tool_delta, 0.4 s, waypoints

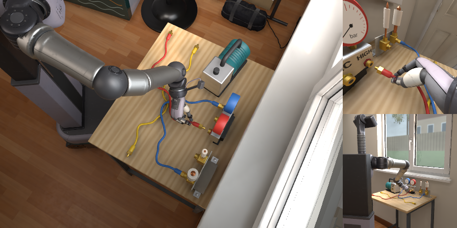R 45 1045 355, 49 84 -23, -49 5 -87, 0, tips 13 30 106, 14 47 107, 6 38 53, -8 36 47. Base. Camera 1101, -2 94 34, 100 2 0

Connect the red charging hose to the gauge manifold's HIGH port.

R503500503500500500500t501517494i502483493m500500500r500500500 B500500500
